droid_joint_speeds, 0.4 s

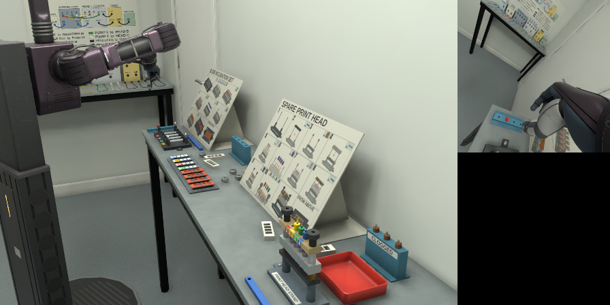R joints 106 22 -107 102 75 -45 45, 514 68 216, 4 2 -100, 71 71 4, 13, tips 12 21 104, 12 57 105, 6 36 62, -9 33 56, -18 33 50. Torso joints 719. Base. Camera -631 -1480 559, 68 65 -33, 68 -73 -3

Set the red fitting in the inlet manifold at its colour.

[0.00, 0.00, 0.00, 0.00, 0.00, 0.00, 0.00, 0.84, 0.000, 0.000, 0.000, 0.000, 0.000, 0.000, 0.000, 0.000, 0.000, 0.000, 0.000, 0.000, 0.000, 0.000, 0.000, 0.000, -0.012, 0.042, 0.093]
